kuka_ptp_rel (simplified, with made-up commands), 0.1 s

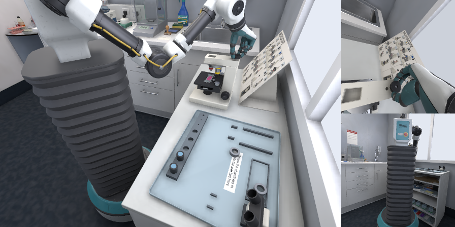R joints 39 4 91 8 -94 -4, 599 -240 1078, 0 1 -100, 99 10 0, 25, tips 14 26 124, 24 67 126, 6 66 125, -10 40 62, -21 39 56. Torso joints 448. Base. Camera 39 -802 1382, 30 70 -65, 91 -41 -3

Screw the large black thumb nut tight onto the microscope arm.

PTP_REL {A1 0.52, A2 -2.99, A3 -2.67, A4 -10.09, A5 0.32, A6 10.43}
GRIP(10.2)
SET_ring({ring_x 0.1, ring_y -0.1, ring_z -1.8})
